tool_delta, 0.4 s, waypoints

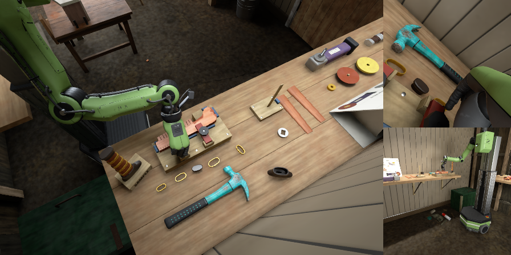R -54 706 256, -18 98 -7, 40 1 -92, 31, tips 11 14 124, 15 75 125, 7 44 74, -10 40 66. Base. Camera 1623, -1 90 43, 100 1 0

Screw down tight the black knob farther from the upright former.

R525507494500509500493t506507500i500500500m500500499r500500500 B500500500
